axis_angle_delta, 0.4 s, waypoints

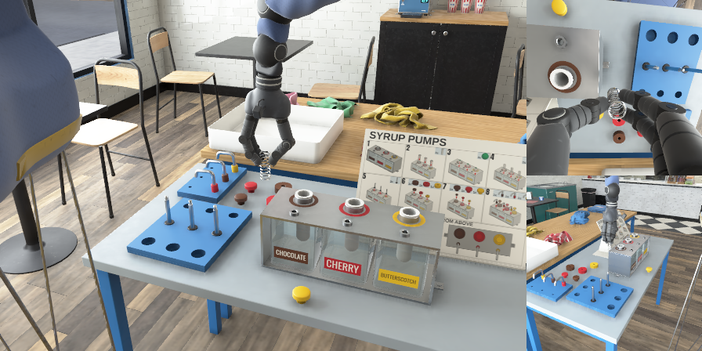R 578 -378 242, 1 5 -100, 14 99 5, 13, tips 0 -19 175, 15 16 178, -15 18 178. Base. Camera -485 -648 727, 87 23 -44, 24 -97 -2

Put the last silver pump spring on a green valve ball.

position: -3.3 -9.8 1.2; rotation: -0.69 0.71 -0.12 0.3; gripper: 0.0; thumb: 0.0 2.3 -1.1; index: 0.0 -1.9 -0.8; middle: 0.0 -2.0 -0.8
base: 0.0 0.0 0.0
